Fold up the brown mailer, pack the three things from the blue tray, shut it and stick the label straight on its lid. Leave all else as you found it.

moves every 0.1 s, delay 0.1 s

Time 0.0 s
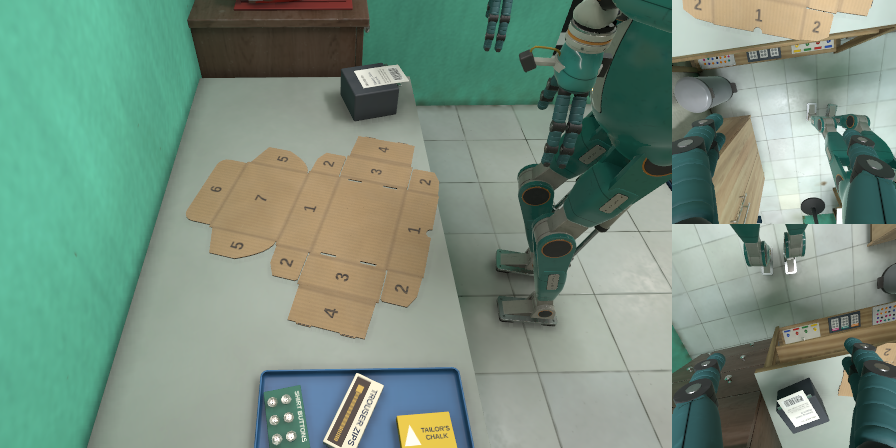C550 R588626499501600500484500401126t500425646i512574647m488574647e605572572 L588620405500600501516499599126t500575645i512426647m488426647e644564355

hold
B500501500
B502503501
B503507502
B505510503
B506514503
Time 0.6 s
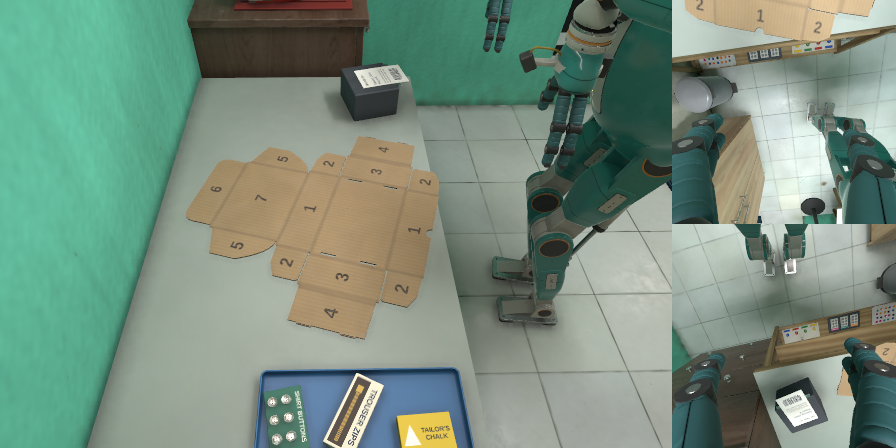C550 R587625498500600500484500401126t500425646i512574647m488574647e604572570 L588620404500600500516500599126t500575645i512426647m488426647e644564354

B508517504
B509520505
B511523506
B512526507
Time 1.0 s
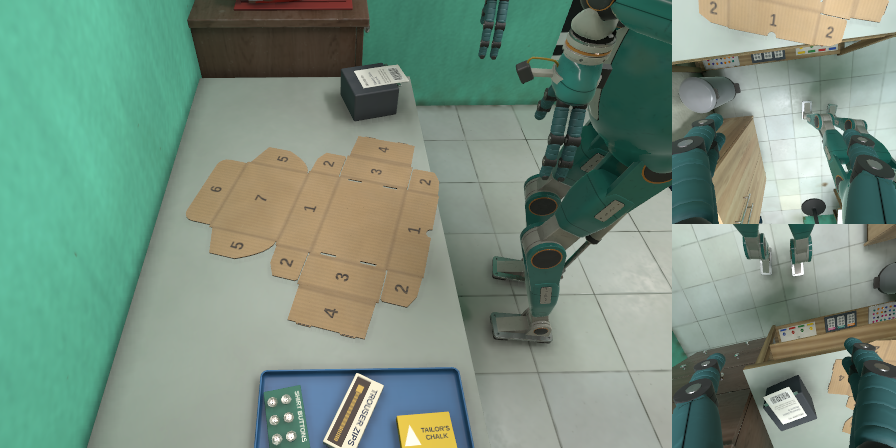C550 R583625490500600500485500401126t500425646i512574647m488574647e599572563 L585620396500600500514500599126t500575645i512426647m488426647e641564347

B513529508
B514531508
B515533508
B515534509
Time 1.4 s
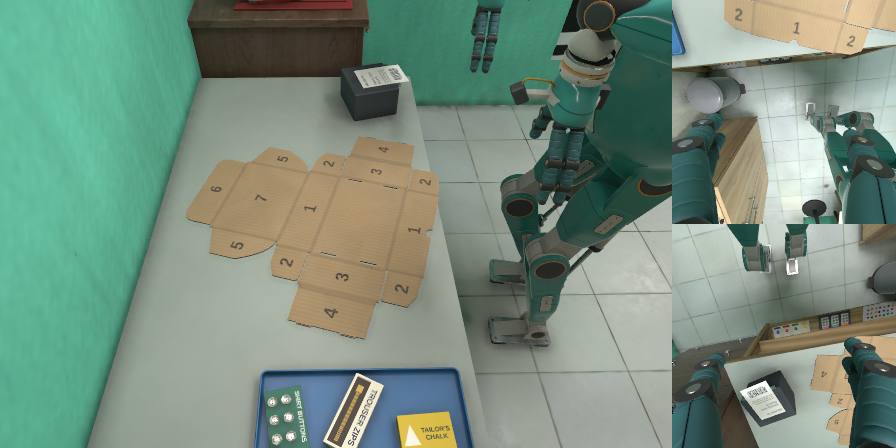C550 R575626477501600500487500401126t500425646i512574647m488574647e590572550 L579620383500600501512499599126t500575645i512426647m488426647e637564336

B516536509
B517538510
B518539510
B518539510
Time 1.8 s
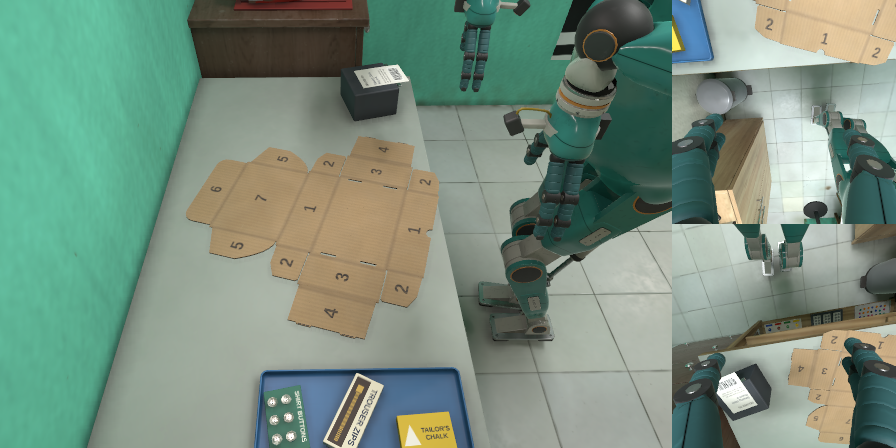C550 R566625460500600500490500401126t500425646i512574647m488574647e579572534 L573620367500600501510499600126t500575645i512426647m488426647e632564320

B518540510
B518540510
B517540510
B517539510
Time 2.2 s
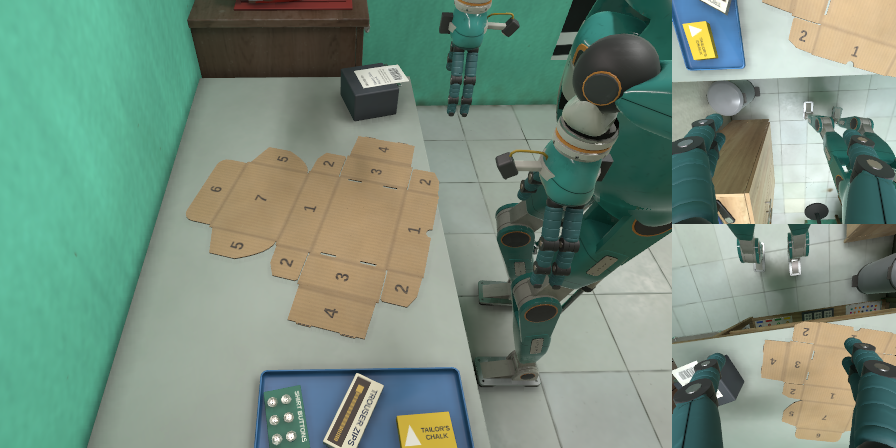C550 R557626441501600500493500400126t500425646i512574647m488574647e568572515 L566620348500600501507499600126t500575645i512426647m488426647e627564303

B517538510
B517537510
B517536510
B516534509
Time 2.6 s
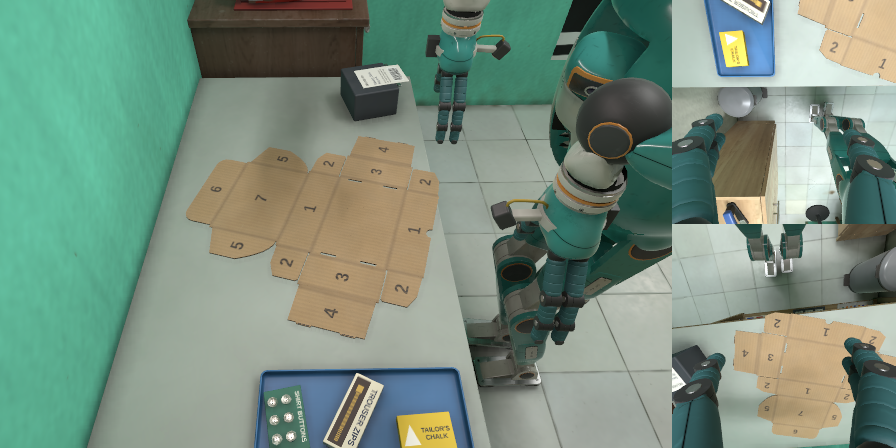C550 R549625422501600500496500400126t500425646i512574647m488574647e557572496 L561620329500600501504499600126t500575645i512426647m488426647e623564287

B515533508
B513531507
B512528507
B511525507
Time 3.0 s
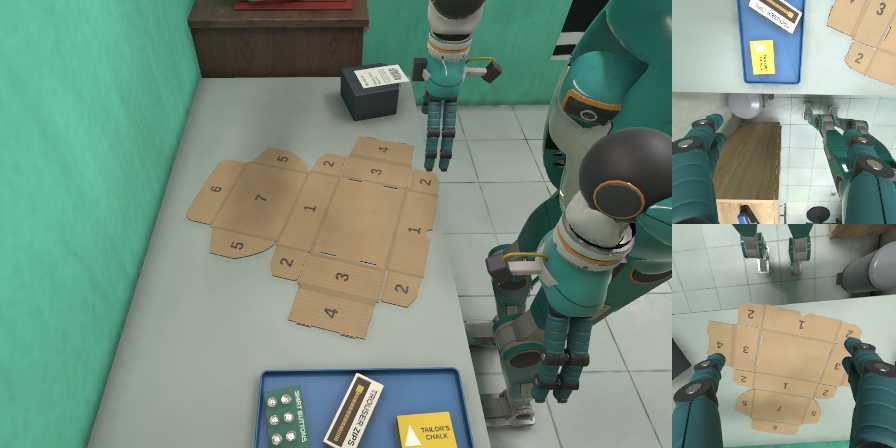C550 R542626406501600500498500400126t500425646i512574647m488574647e548572480 L556620313500600501501499600126t500575645i512426647m488426647e619564272

B510522506
B509519505
B508516504
B506513503
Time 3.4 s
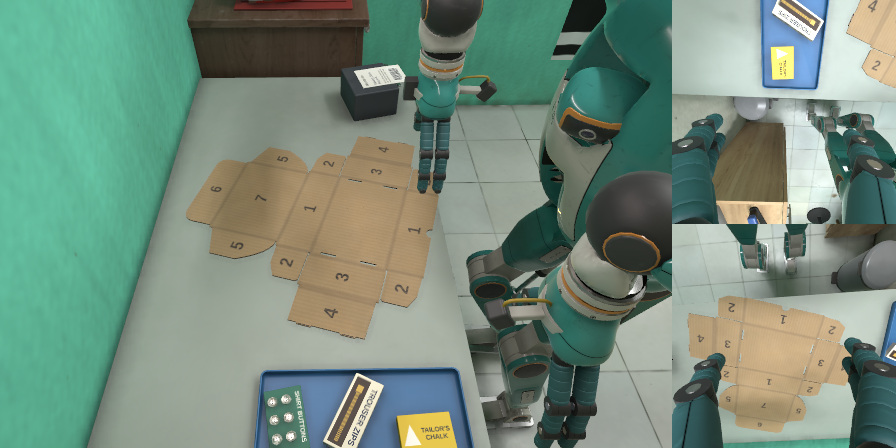C550 R538626396501600500500500400126t500425646i512574647m488574647e543572469 L554620303500600501499499600126t500575645i512426647m488426647e617564262

B505510503
B503506502
B501503501
hold
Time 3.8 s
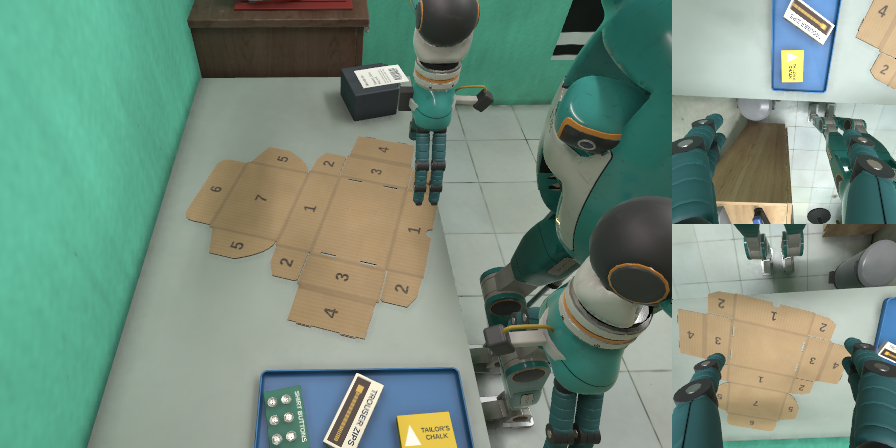C550 R535626389501600500501500400126t500425646i512574647m488574647e540572464 L552620297500600501498499600126t500575645i512426647m488426647e616564258

hold
hold
hold
hold
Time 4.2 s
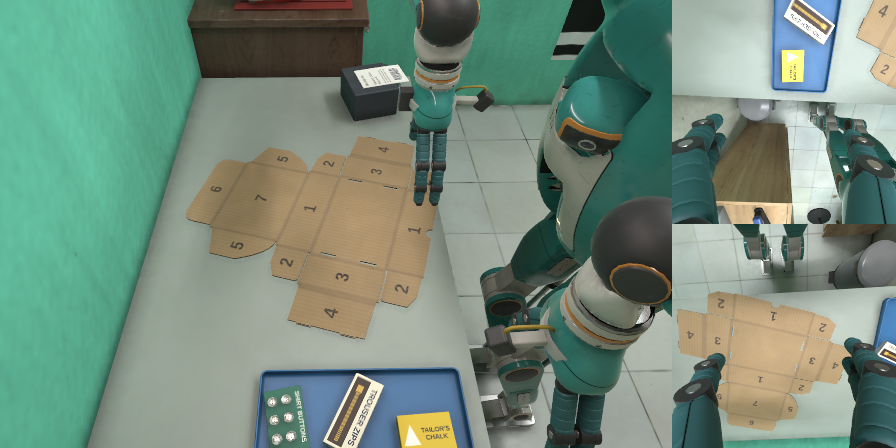C550 R535625389501600500501500400126t500425646i512574647m488574647e540572464 L552620297500600501498499600126t500575645i512426647m488426647e616564258

L500501503502499500500
L499502507505498500500
L497503513508496500500e498504499
L495503520512495500500e498506499
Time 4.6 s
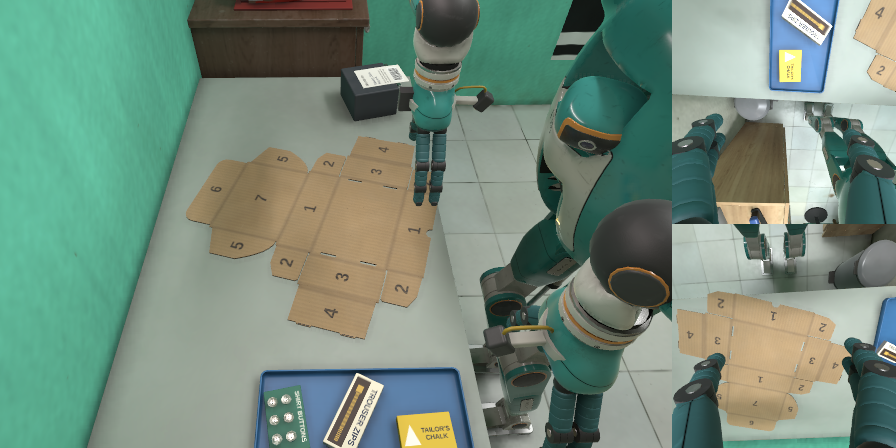C550 R535626389501600500501500400126t500425646i512574647m488574647e540572464 L552621298500600504497496600126t500575645i512426647m488426647e616565257

L493502525516493499500e496509498
L491502531520491498500e495513498
L488498537524488498500e494514500
L486494542527486497500e494515499
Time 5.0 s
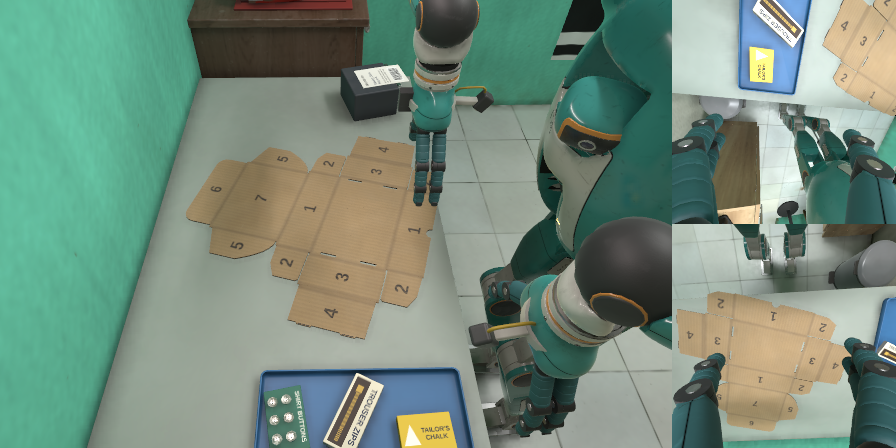C550 R535626389501600500501500400126t500425646i512574647m488574647e540573464 L549621309500597526486474596126t500575645i512426647m488426647e614568257

L483487545530485495500e491518500
L479483547533483492500e488522500
L473477547535481490500e484521502
L468471544536480487500e483520503
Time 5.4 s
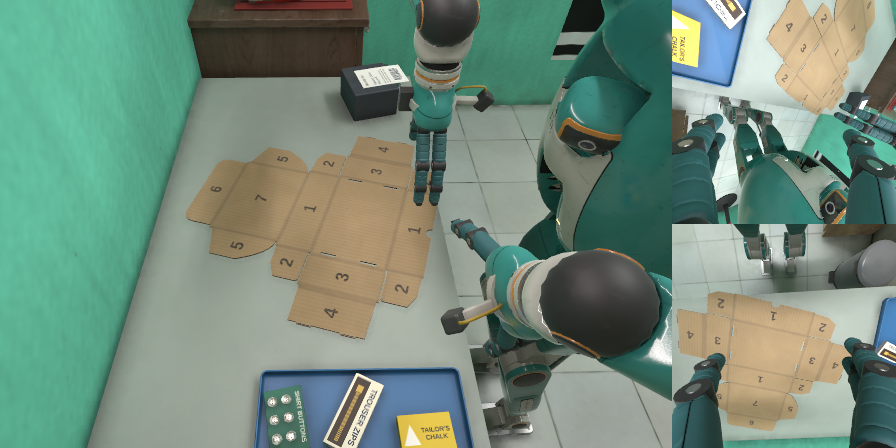C550 R535626389501600500501500400126t500425646i512574647m488574647e540573464 L542616329495577564463439570126t500575645i512426647m488426647e610576257

L464465541538478484500e481521505
L459463536538478480500e479521506
L453464530538478475500e476520508
L447467524538478471500e473519511
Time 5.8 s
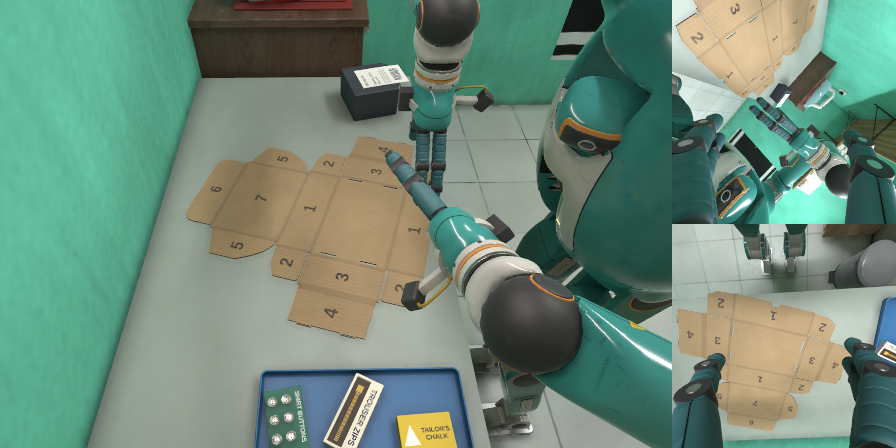C550 R535625389500600500501500400126t500425646i512574647m488574647e540572464 L528603344485541590436426523126t500575645i512426647m488426647e602585259

L442473519537478468500e471518513
L439483515535479464500e469516516
L437495514533480460500e467513518
L438505514530481458500e466508520
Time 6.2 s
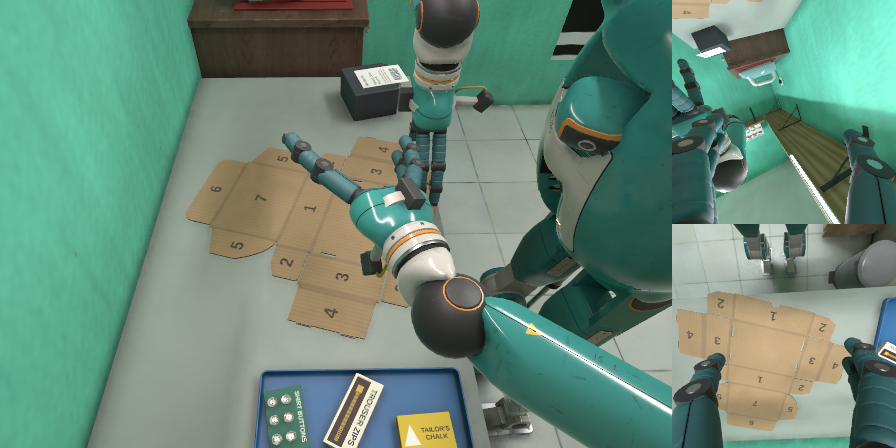C550 R535626389501600500501500400126t500425646i512574647m488574647e540573464 L500590354459497591412473460126t500575645i512426647m488426647e589592265

L440520516526482456500e465506523
L445530518523483455500e465501525
L453538519519483455500
L461547520515483454500
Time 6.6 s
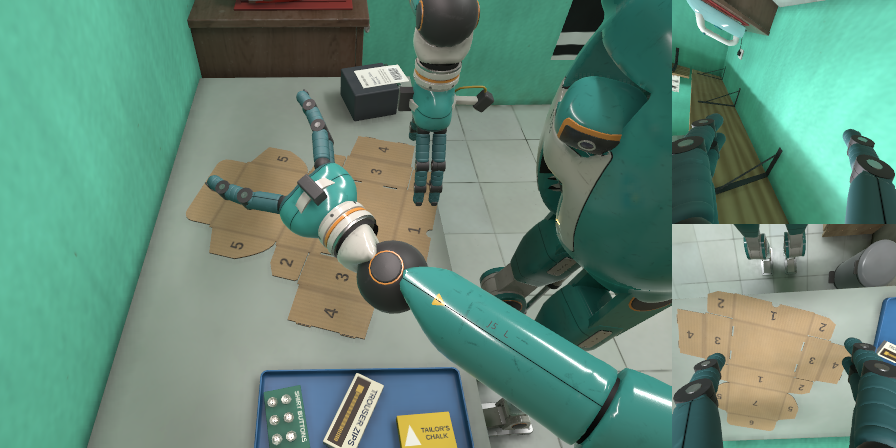C550 R535625389500600500501500400126t500425646i512574647m488574647e540572464 L474596360433497574433546442126t500575645i512426647m488426647e574594274

L470549520512483455500
L480550519508482457500e471485528
L490548515505482459500
L498545512502482462500e477481527
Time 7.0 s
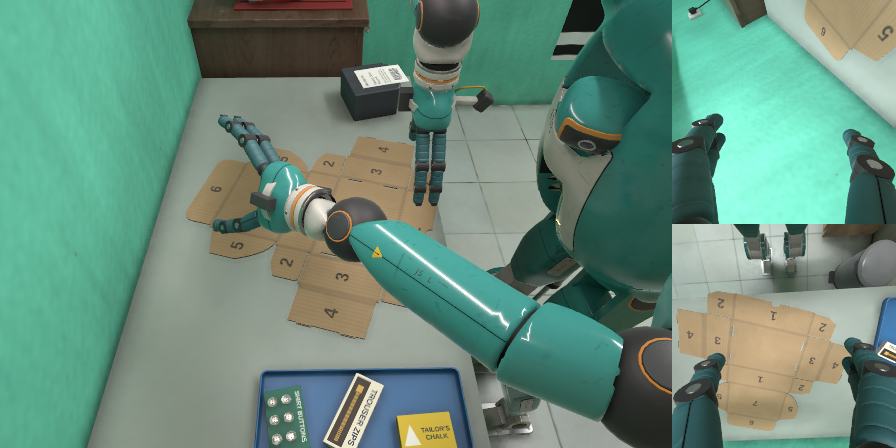C550 R535626389501600500501500400126t500425646i512574647m488574647e540572464 L461618367424531558493584446126t500575645i512426647m488426647e560589286

L504539507499482466500e479478527
L509534503497482468500e482477526
L513527499496482471500e485478525
L515521497495483475500e487479523
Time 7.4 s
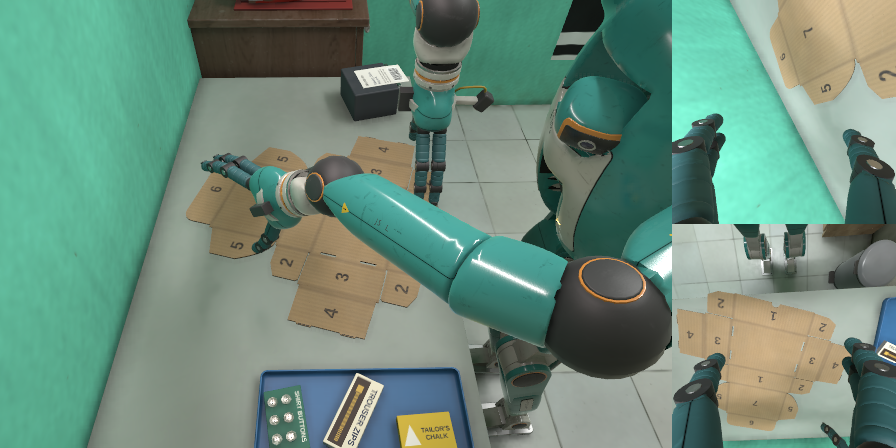C550 R535625389501600500501500400126t500425646i512574647m488574647e540572464 L462635370434563542543577452126t500575645i512426647m488426647e551581297

L516515496494485479500e490480521
L515511494494486482500e492483519
L513505494494487485500e494483517
L512504494494489488500e495487515
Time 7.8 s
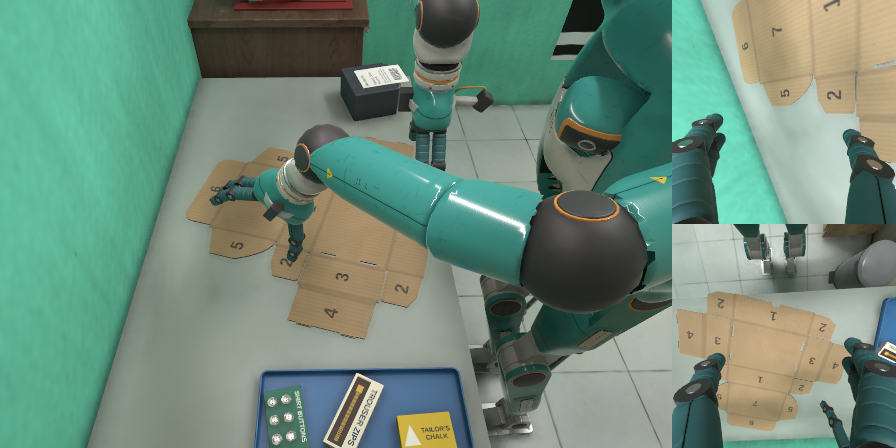C550 R535625389500600500501500400126t500425646i512574647m488574647e540572464 L470643368455586522579550465126t500575645i512426647m488426647e547573306

L510503495495492491500e496490511
L507500496497494494500e498491508
L505501497498496496500
L502499499499498498500
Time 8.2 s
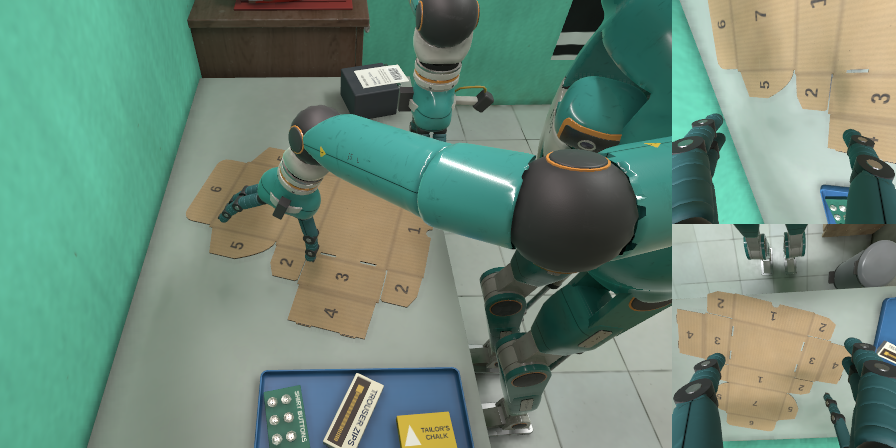C550 R535626389501600500501500400126t500425646i512574647m488574647e540572464 L475645366465593511589536473126t500575645i512426647m488426647e545568311

hold
L500500500
hold
hold
Lt500502499i500498499m500498499
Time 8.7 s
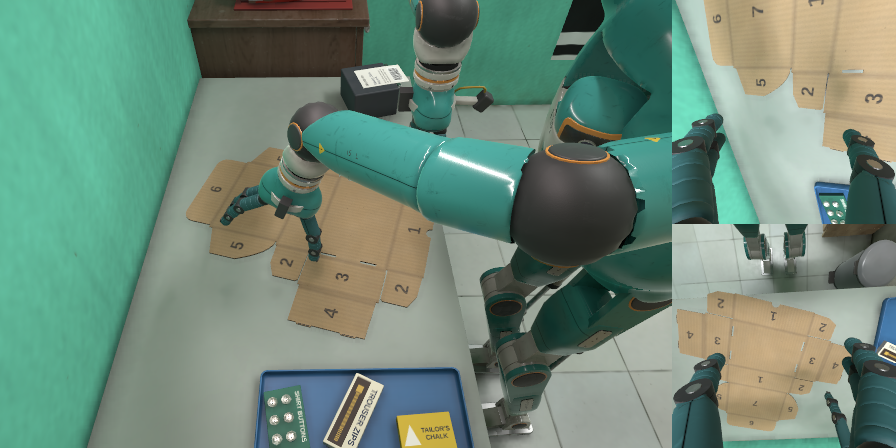C550 R535626389501600500501500400126t500425646i512574647m488574647e540572464 L475644366467594509590534475126t500575645i512426647m488426647e545568312

Lt500509495i500491496m500491496
Lt500518488i500481489m500481489
Lt500524483i500476485m500476485
Lt500520484i500479485m500479485
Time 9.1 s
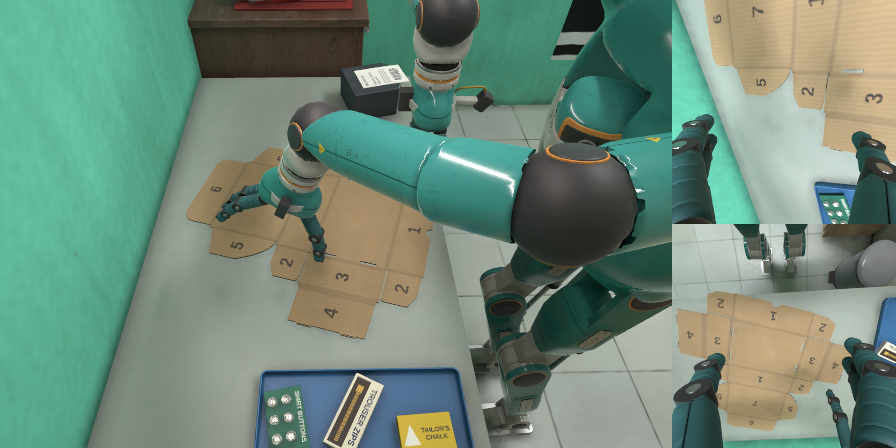C550 R535626389501600500501500400126t500425646i512574647m488574647e540572464 L475644366467594509590534475126t500583641i512418643m488418643e545568312

Li500487490m500487490
Lt500504495
hold
hold
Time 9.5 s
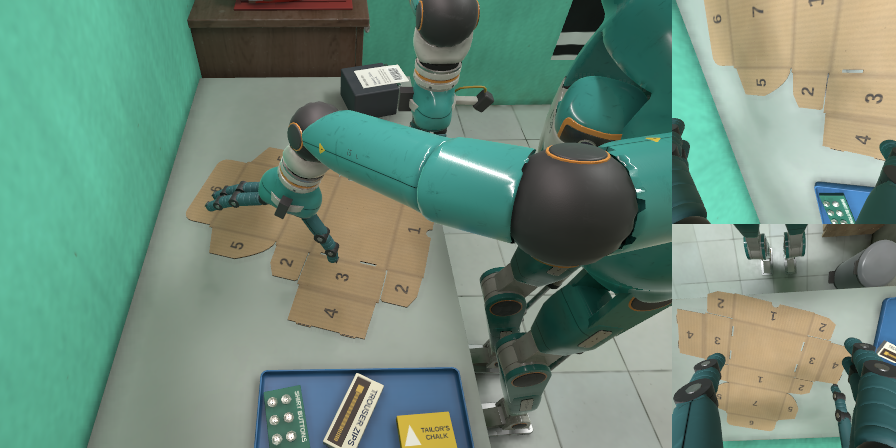C550 R535626389501600500501500400126t500425646i512574647m488574647e540572464 L475644366467594509590534475126t500602626i512398629m488398629e545568312

R498501505500504501500t500508500i500492500m500492500 Lt500492508i500509506m500510506
R495503511499508501500t500512500i500488500m500488500 L500501500t500488510i500513508m500513508
R490506520498515502500t500511500i500489500m500489500 L500502500t500488510i500513508m500513508
R487507528497521504500t500509499i500490499m500490499 L500503501t500486510i500511507m500512508
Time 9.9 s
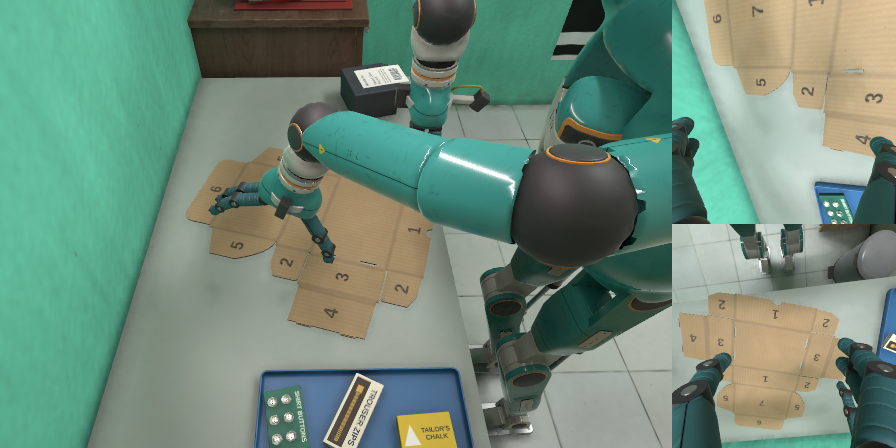C550 R534626392499600499493499400113t500434646i512564647m488564647e540573466 L475645366467594509590534475126t500594633i512407635m488407635e545568312

R485508532497524505500t500507500i500489500m500489500 L500503501t500489508i500511507m500512508
R484509533496525505500t500506500i500489500m500489500 L500503500t500489508i500512508m500512508
R484509534496525504500t500506500i500488500m500488500 L500504500t500489506i500512507m500512507
R484509534497525504500t500507500i500489500m500489500 L500505500t500489504i500511505m500512504
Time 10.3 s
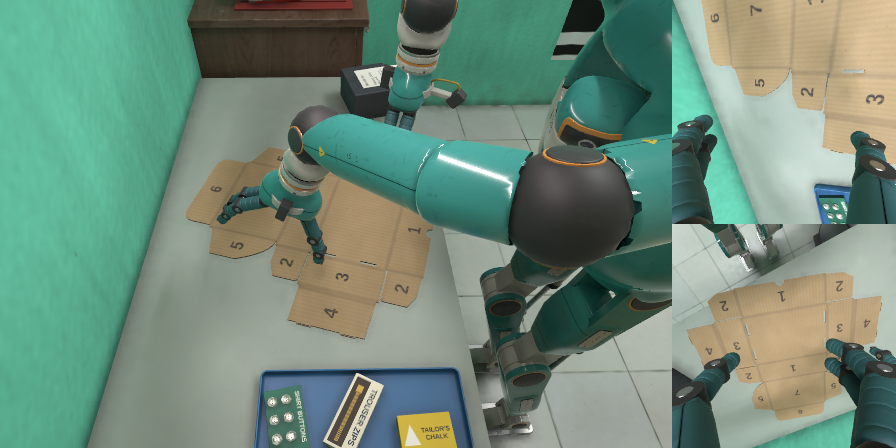C550 R528630404492600496463494407094t500442646i512554647m488554647e543575480 L475646366467594509590534475126t500582642i512418642m488419642e545568312

R484509533497525505500t500507500i500489500m500489500 L500506500t500490502i500512503m500512502
R484509533497525505500t500508500i500488500m500488500 L500506500i500510501m500511500
R484509533497525504500t500508500i500488500m500488500 L500507500i500513500m500512500
R484509533497526504500t500509500i500488500m500488500 L500507500t500497500i500512500m500512500
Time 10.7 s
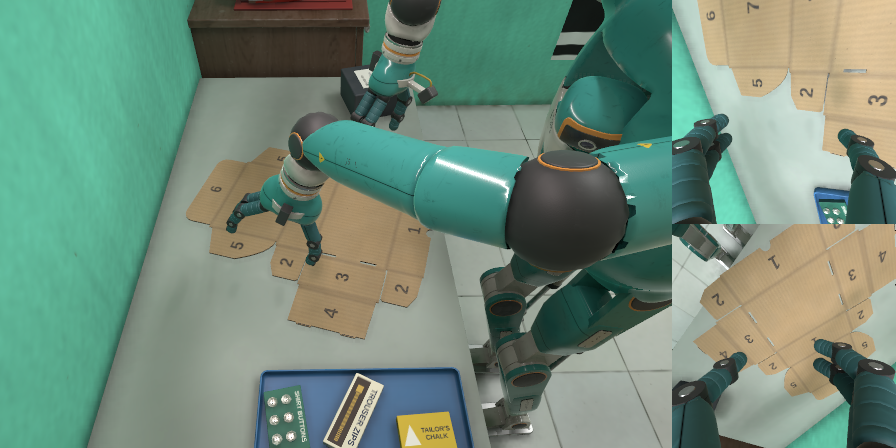C550 R520634420483598496429485431070t500451646i512539647m488539647e548577493 L475648366467594509590534475118t500569646i512433647m488435646e545570312

R484509532496525505500t500509500i500495500m500495500 L501507500t500491500i500512500m500513500
R484509533496525505500t500509500i500495500m500495500e514501522 L500506500t500490500i500512500m500512500
R484509534497525505500t500512500i500497500m500497500 L500507500t500491499i500512500m500512500
R484509533497525505500t500501500i500498500m500498500 L500507500t500492499i500512500m500512500
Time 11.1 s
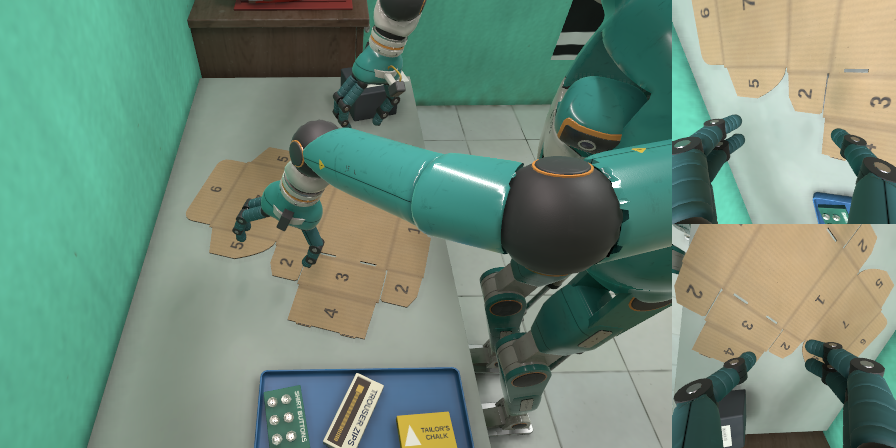C550 R513638434476597498410477463052t500462646i512531647m488531647e555579503 L475651366467594509590534475094t500560646i512448647m488450646e545571313

R484508532497525505500t500509498i500491498m500491498 L500505500t500492500i500512500m500512500
R484509532497525504500t500504500i500499500m500499500 L500505500t500491500i500512500m500512500
R485510532497525504500t500509499i500495499m500495499 L500505500t500490500i500512500m500512500
R485512531497524504500t500517495i500490497m500490497 L500504500t500490500i500511500m500506500
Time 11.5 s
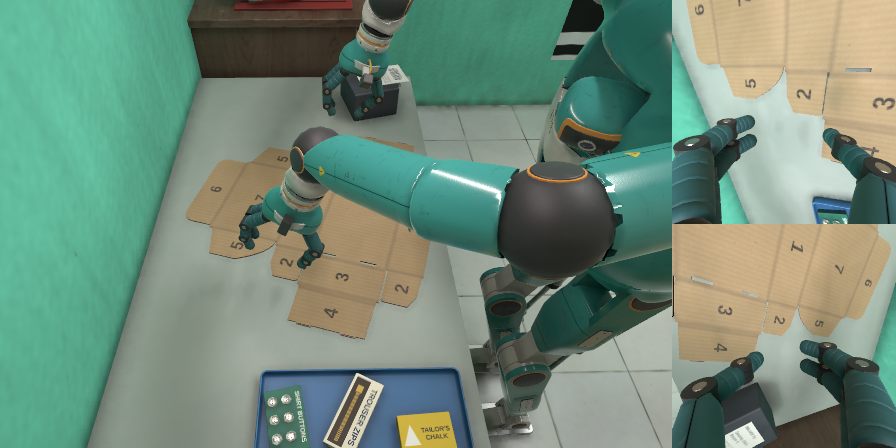C550 R506642448470595504405470500039t500470645i512526646m488526646e560581510 L475654366467594509590534475071t500551646i512462647m488464646e544573313

R488520525497519504500t500501500i500502500m500502500 L500503500t500490500i500505500m500505500
R492528517498513503500t500496501i500505501m500505501 L500503500t500490500i500505500m500504500
R496528508 Lt500488500
R498523502500502501500 L500501500t500496500i500501500m500501500
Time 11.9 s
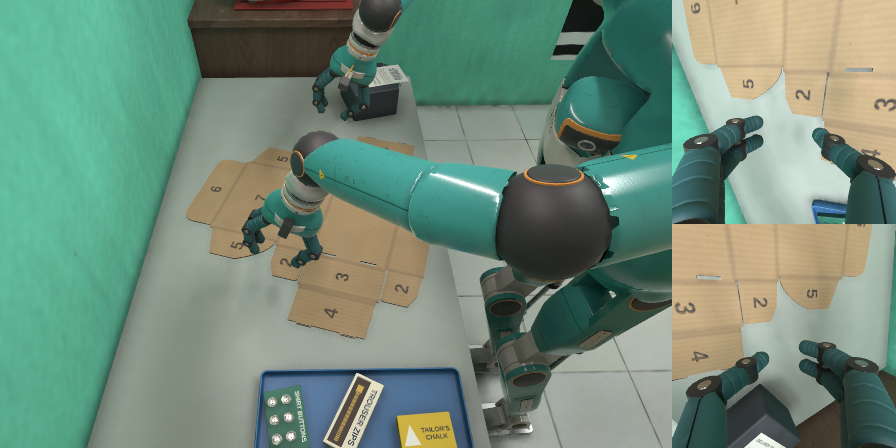C550 R501651458467594509409466525035t500473645i512526646m488526646e563585513 L475655366467594509590534475052t500539646i512470647m488470647e544574313

R500512500 Lt500492499i500508499m500508499
Lt500497500i500501500m500501500
R500500500 Lt500492499i500506499m500505499
Lt500498500i500497500m500497500
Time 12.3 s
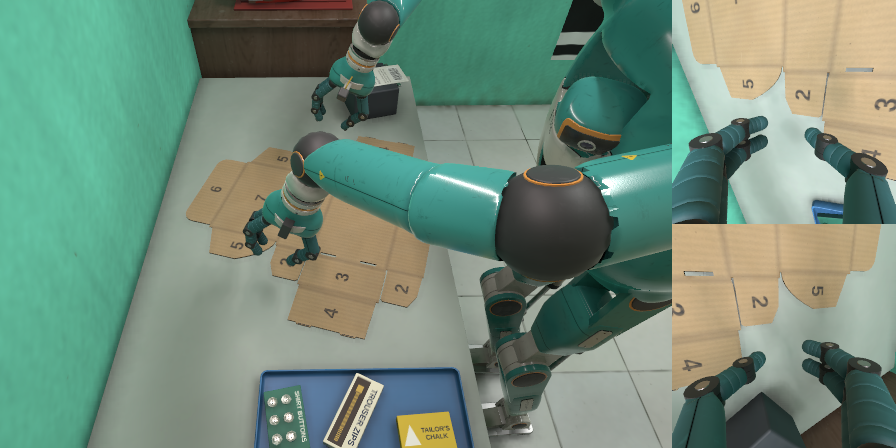C550 R501655458467594509410465526040t500471645i512528647m488528647e563589513 L475655366467594509590534475040t500531645i512474646m488474646e544574313

R500502499 L500502500
R499513497 L498512497
R499525495 L496524493
R498531494 L496530490
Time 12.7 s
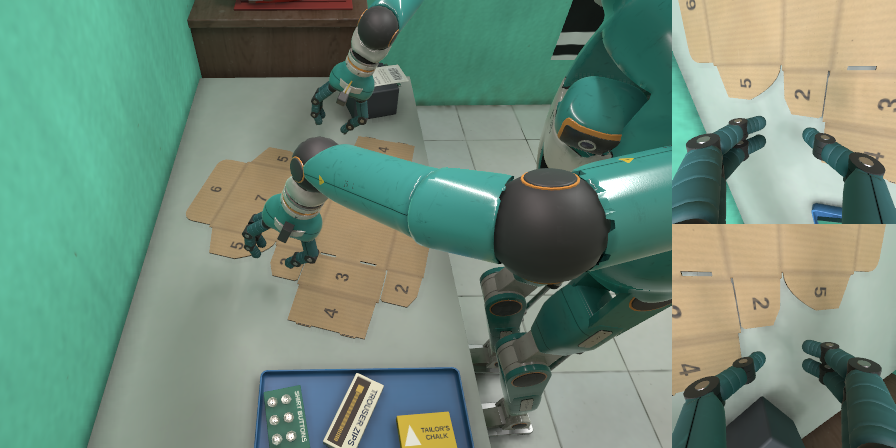C550 R501659457467594509410466525040t500471645i512528647m488528647e563590512 L475659365467594509590534475040t500529645i512472646m488472646e544575313

R498528494 L496527491
R499518497 L498518495
R500508499 L499507499
R499502501500500500500 L499501500
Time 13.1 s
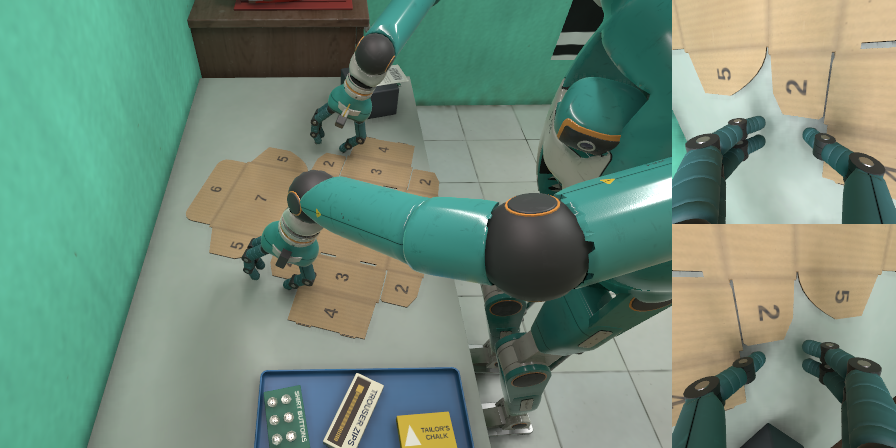C550 R500669455467594509410466525040t500471645i512528647m488528647e562597509 L474669362467594509590534475040t500529645i512472646m488472646e544583314

R499502500 L499502500
R500503500 L499503500
L499503500
hold
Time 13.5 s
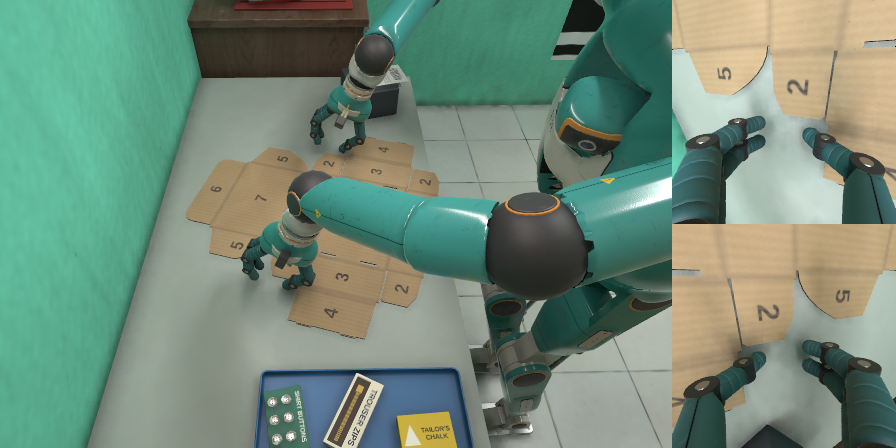C550 R500669455467594509410466525039t500472645i512528647m488528647e562597509 L473669362467594509590534475040t500529645i512472646m488472646e544583314

R499502500 Lt500500501
Rt500498501
Lt500501501
hold
Rt500497501
R499502500
R500502499 L501502501t500502501
R502502497t500496501 L504502502
R506501493500499500500 L510501503
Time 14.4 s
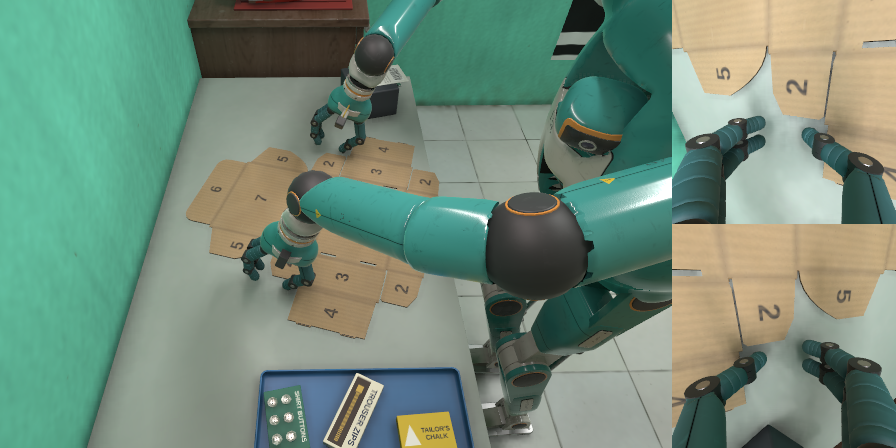C550 R500669455467594509409466525038t500472645i512528647m488528647e562597509 L474669362467594509591534475039t500528645i512472646m488472646e544583314

R510501490500498500500t500495502 L518500501501498500500t500504501
R513501490500496500500 L526500497501496500500
R514501490500495500500 L532500493500494500500t500505501
R515501491500494500500t500494501 L536500492500493500500e508488481
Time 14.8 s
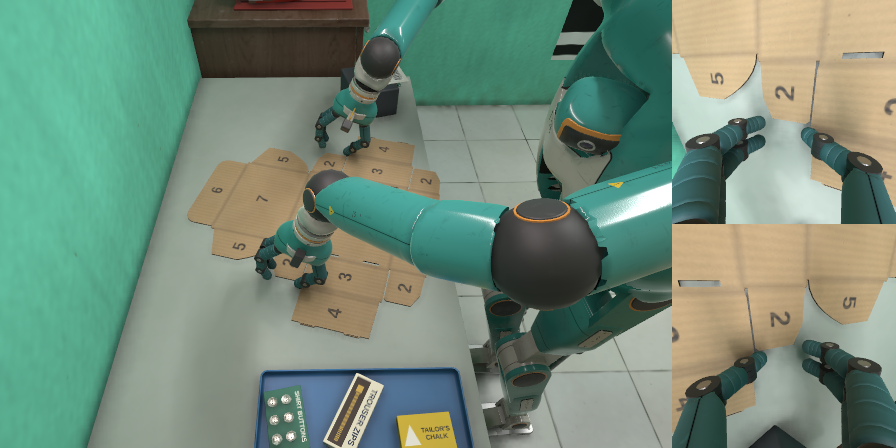C550 R503669452467594508409466523038t500473646i512528647m488528647e562598509 L480669362467594508591534477039t500528645i512472646m488472646e546581310

R516502492500493500500 L537500491501493499500e509489481
R516502491500492500500 L538500491501493499500t500504501e509492481
R516502491500492500500 L538501491501493499500e509496481
R515502491500493500500 L538501491501493499500e510497482
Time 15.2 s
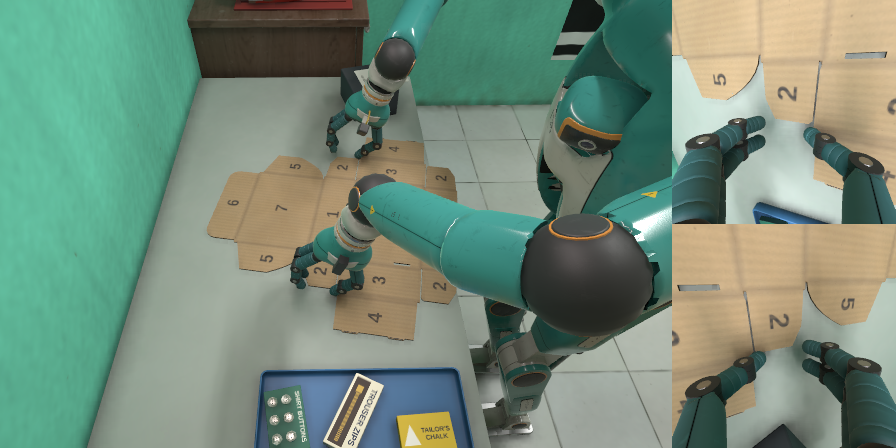C550 R509669449466594505407465513039t500471646i512528647m488528647e563597510 L495669358466594504593535486042t500531646i512472646m488472646e549577301

R515502491499493500500 L538501491501492499500e510499484
R515503491499493500500t500494501 L537501491501492500500t500502500e510500485
R515503492500493500500 L533501492500493500500t500501500
R512503494500495499500 L525501493500495499500
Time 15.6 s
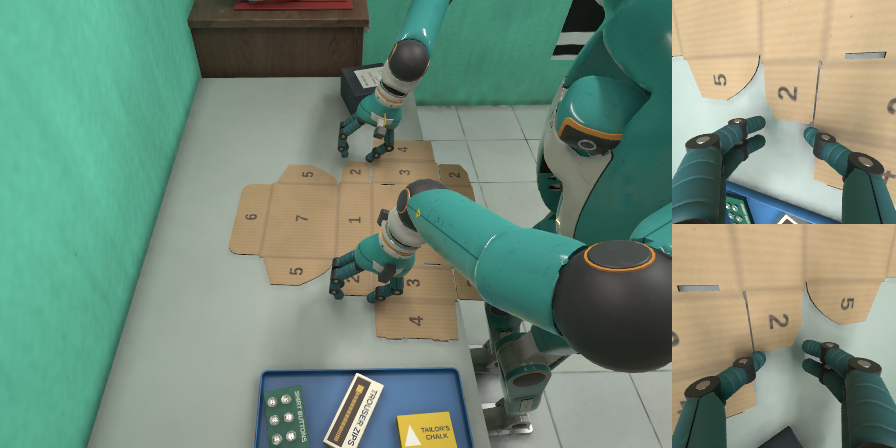C550 R515669445465594501406465503039t500471646i512528647m488528647e565597512 L511669353465594501594535497042t500530646i512472646m488472646e554576294

R508503497500497499500 L516500496500497499500t500501500
L508500498
L502500499500499500500
R502502500
